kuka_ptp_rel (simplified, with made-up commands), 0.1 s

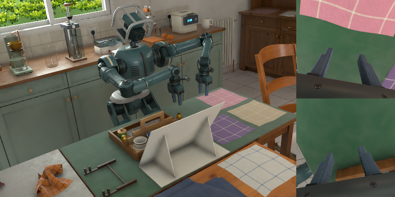R joints 83 8 -81 94 -96 94 -2, 402 58 96, 0 7 -100, 100 -4 0, 49. L joints 118 61 -124 115 -78 75 -43, 405 271 94, -1 -6 -100, 100 -3 -1, 50. Torso joints 302. Base. Camera 1778 -980 901, -78 47 -41, 55 83 -9

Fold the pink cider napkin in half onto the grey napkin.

R: PTP_REL {A1 0.01, A2 -0.06, A3 -0.01, A4 -0.07, A5 0.00, A6 0.01, A7 0.00}
L: PTP_REL {A1 -0.01, A2 0.05, A3 -0.01, A4 -0.02, A5 0.00, A6 -0.01, A7 -0.06}
SET_base({forward 0.3, left 9.2, turn_left -0.06})
